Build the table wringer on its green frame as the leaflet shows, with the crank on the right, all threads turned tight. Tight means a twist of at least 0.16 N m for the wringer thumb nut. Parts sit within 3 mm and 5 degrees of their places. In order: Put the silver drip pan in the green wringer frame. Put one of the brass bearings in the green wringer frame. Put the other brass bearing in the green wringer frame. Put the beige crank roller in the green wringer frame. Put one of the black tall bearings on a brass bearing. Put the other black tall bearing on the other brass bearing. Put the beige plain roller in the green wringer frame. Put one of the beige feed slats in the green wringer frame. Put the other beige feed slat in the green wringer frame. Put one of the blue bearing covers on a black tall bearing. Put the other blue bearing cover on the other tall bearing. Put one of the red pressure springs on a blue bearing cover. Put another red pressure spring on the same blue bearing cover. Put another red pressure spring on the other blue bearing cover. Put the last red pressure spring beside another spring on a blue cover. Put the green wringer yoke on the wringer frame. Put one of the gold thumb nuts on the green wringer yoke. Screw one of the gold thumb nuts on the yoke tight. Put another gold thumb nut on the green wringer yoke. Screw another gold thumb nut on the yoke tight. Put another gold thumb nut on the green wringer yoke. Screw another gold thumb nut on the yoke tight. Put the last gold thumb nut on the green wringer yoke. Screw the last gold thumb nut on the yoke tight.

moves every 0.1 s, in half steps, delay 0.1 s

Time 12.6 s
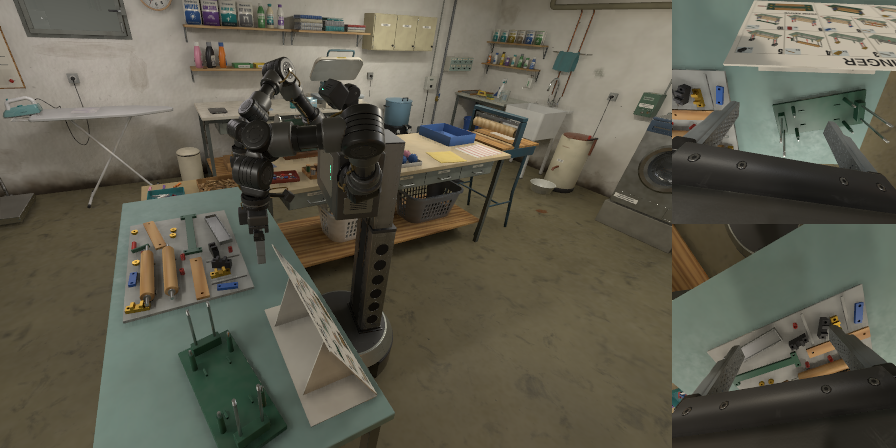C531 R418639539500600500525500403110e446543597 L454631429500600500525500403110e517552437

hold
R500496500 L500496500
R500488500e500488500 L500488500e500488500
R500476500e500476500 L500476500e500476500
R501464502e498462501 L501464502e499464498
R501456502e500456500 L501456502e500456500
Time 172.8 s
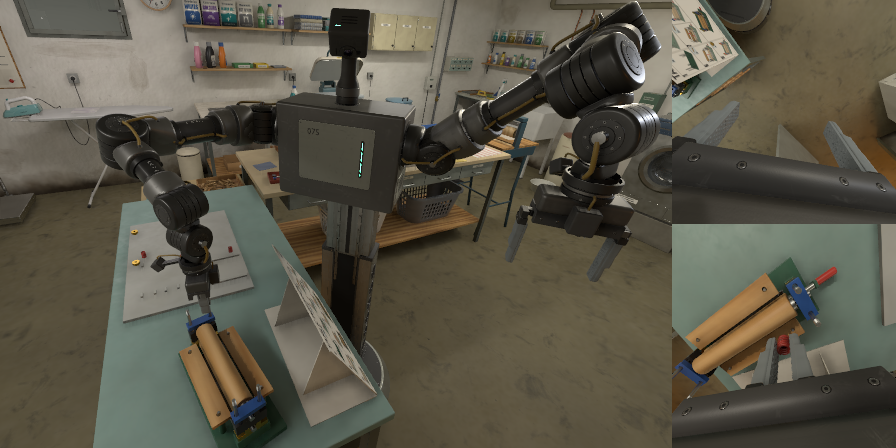C531 R425659398500600501469499595016e383563432 L590581354500600500594500465110e618503410

R580500384498478501500
R574500390498480501500
R560500413498484501500
R541500440498490499500
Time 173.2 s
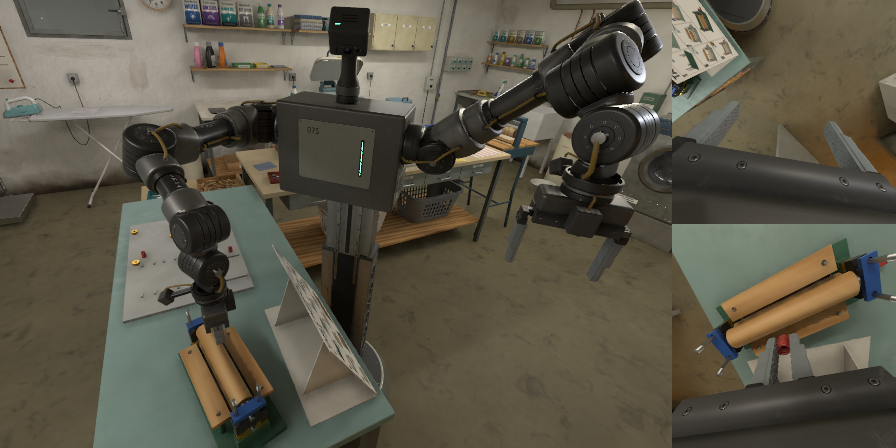C531 R441658375500600501455499589016e405564417 L590581354500600500594500465110e619502410

R520500469498494499500
hold
hold
hold
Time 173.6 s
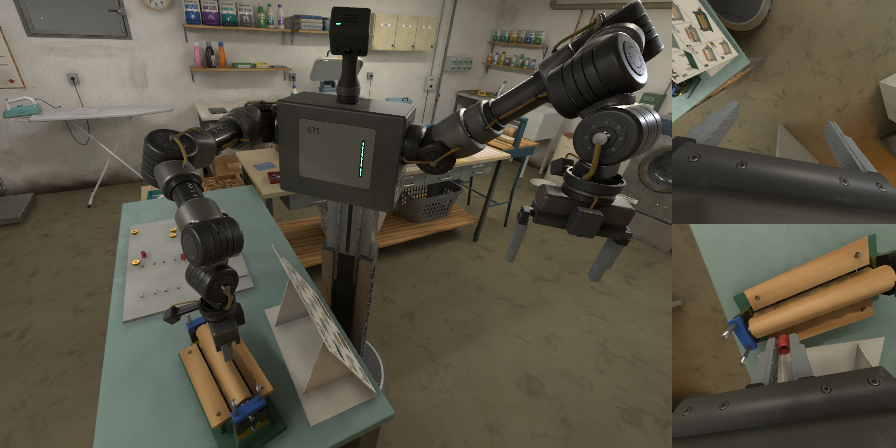C531 R446658367500600500451500587016e415565413 L590581354500600500594500465110e619502410

hold
B500500505
B500500519
L502500501 B500500537
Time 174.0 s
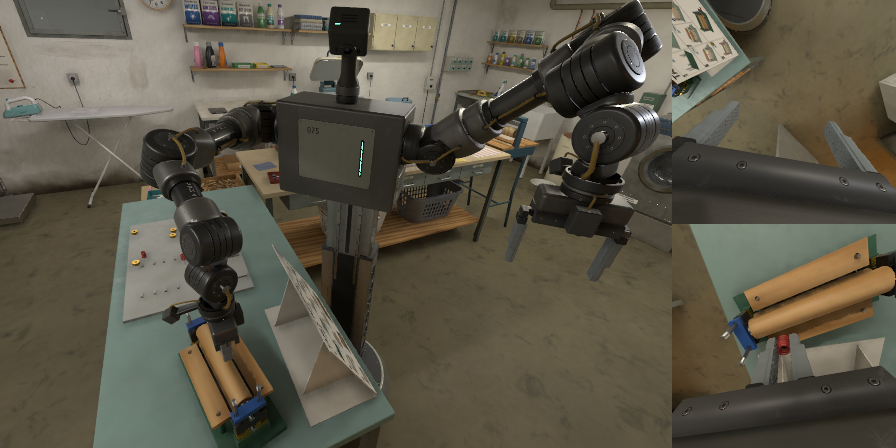C531 R446658366500600500451501587016e415565413 L590581355500600500594500466110e619502410

R504498501 B500500548
R508498500501500502500 B500500545
B500500533
R498500501
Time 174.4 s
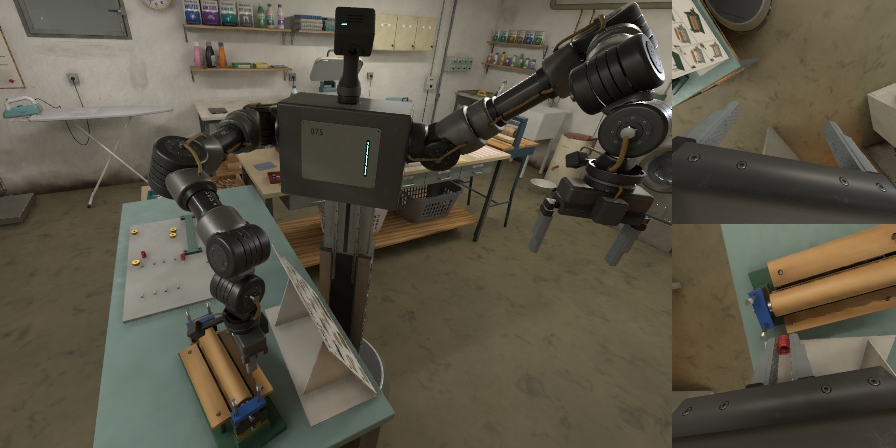C531 R460658360500600500442501581016e426565402 L604581363500600500597500475110e628502424

R488500502 L489496499
L485496498
hold
R502500499
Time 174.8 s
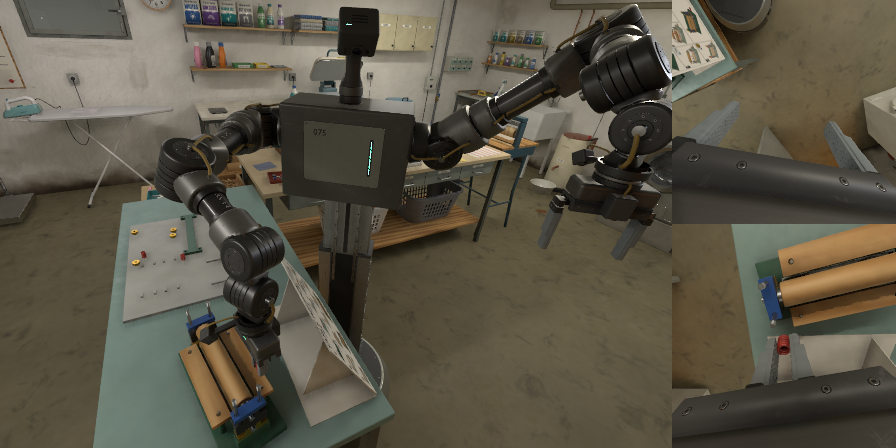C531 R466658358500600500439500579016e428565400 L610581367500600500598500479110e630502427

hold
hold
hold
hold
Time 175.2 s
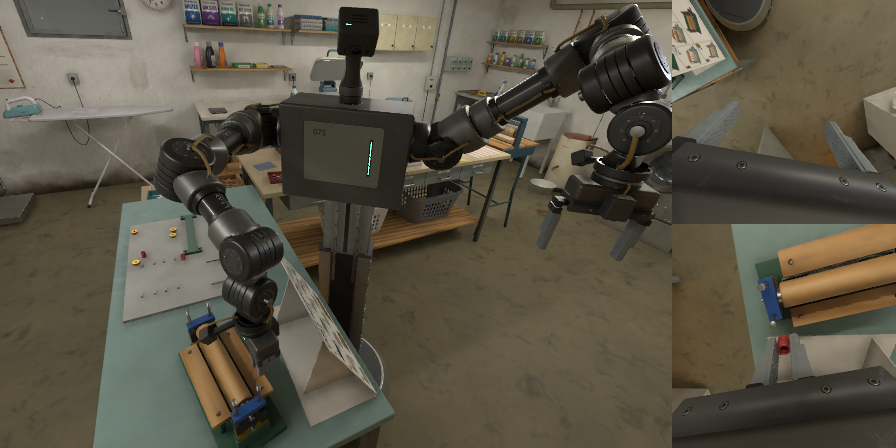C531 R466658358500600500439500579016e428565400 L610581367500600500598500479110e630502426

R495504485
R498508471499500498500
R502516472
R503524482
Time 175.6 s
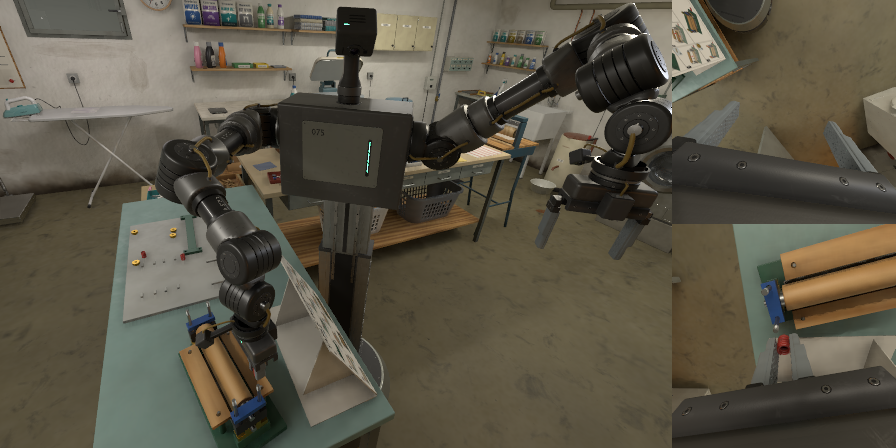C531 R465659356500600500439500579016e430566400 L609581367500600500598500479110e630502426

R500520494
hold
hold
hold
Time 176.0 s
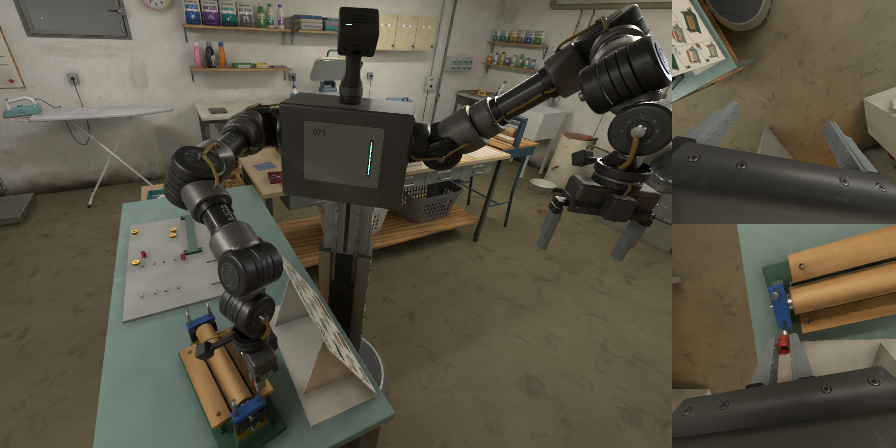C531 R465663353500600500439500579016e432568399 L610581367500600500598500479110e630502426

hold
hold
R502504501
R502508501
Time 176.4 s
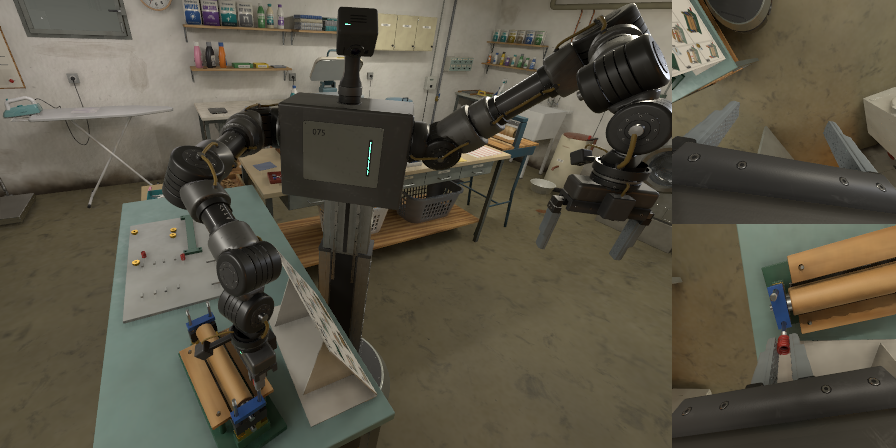C531 R465662354501600500439501579016e432568399 L609581367500600500598500479110e630502426

R502514501
R500514500
hold
hold
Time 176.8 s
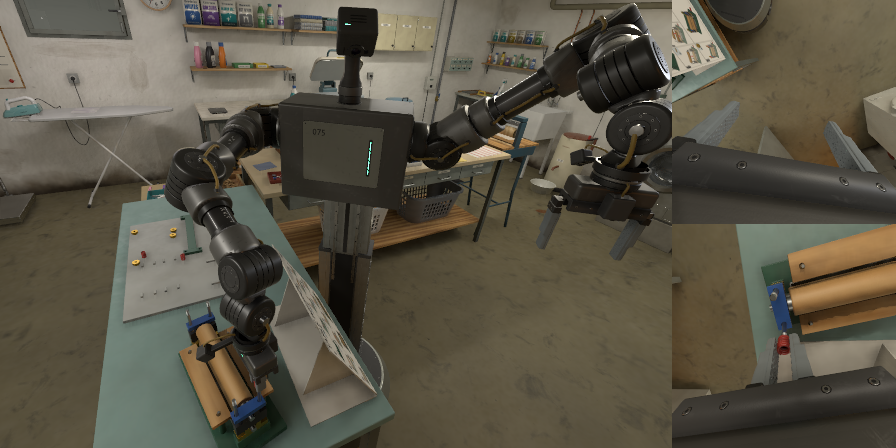C531 R465665354501600500439501579016e433570399 L609581367500600500598500479110e630502426

hold
hold
hold
R500518500
R500536500
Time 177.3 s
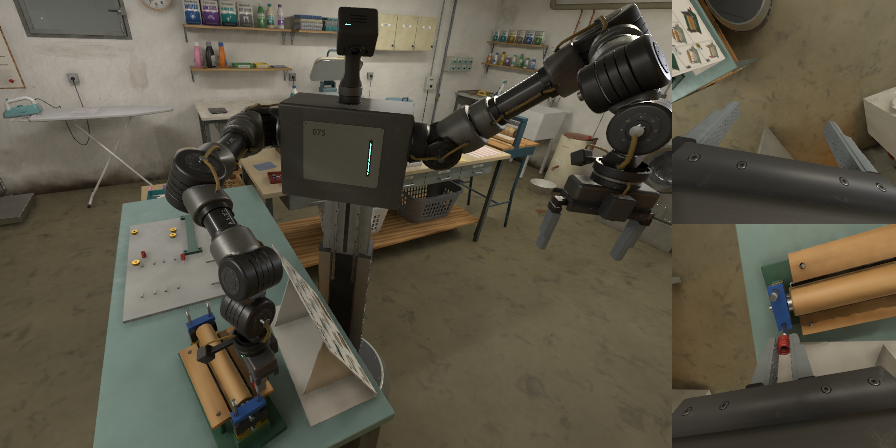C531 R465665354500600500439501579016e433570399 L609581367500600500598500479110e630502426

R501552502
R502552499
R502542501
R502526501
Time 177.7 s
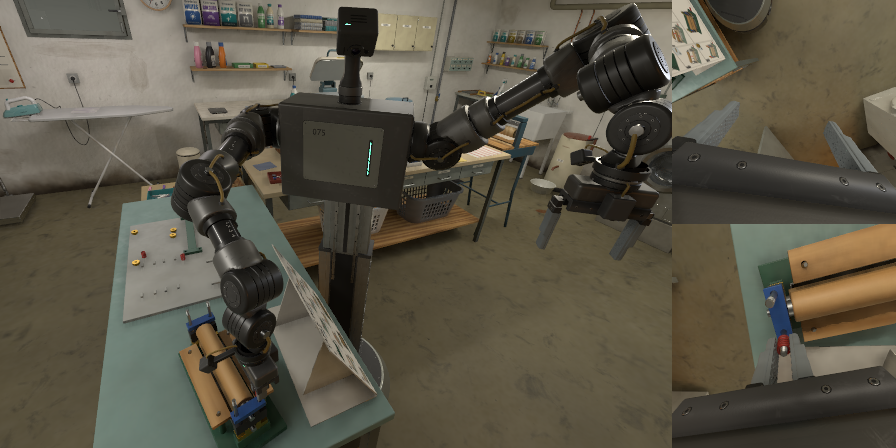C531 R465673353500600500439500579016e435576399 L609581367500600500598500479110e630502426

R502512499
hold
hold
hold
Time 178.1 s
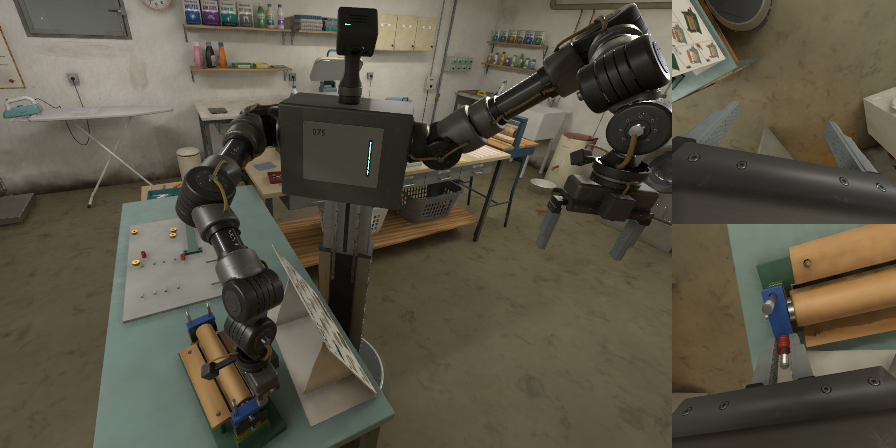C531 R465677353500600500439500579016e436579400 L609581367500600500598500479110e630502426

R501500502500500500510
R501500502500500500509
hold
hold
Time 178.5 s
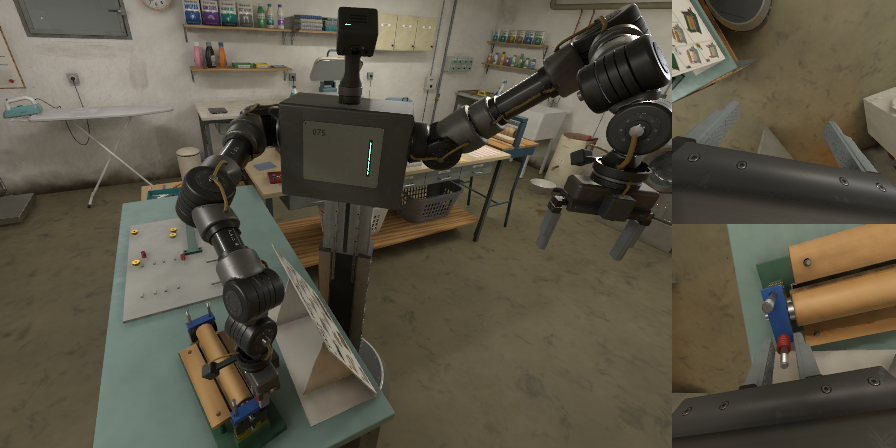C531 R466677354500600500439500579026e436579400 L609581367500600500598500479110e630502426

hold
hold
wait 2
R500472500
R500444500
